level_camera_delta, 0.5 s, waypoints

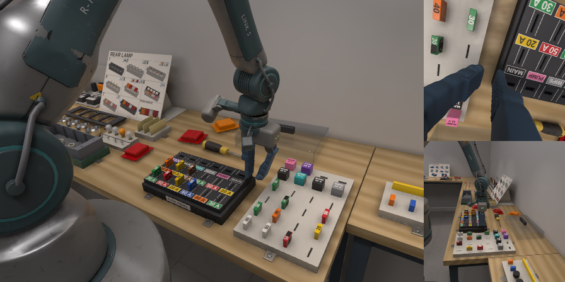R 61 447 613, -6 100 3, -82 -7 57, 18. Base. Camera 504, -5 49 87, 100 9 0

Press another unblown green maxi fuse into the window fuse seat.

R555533501501500499500
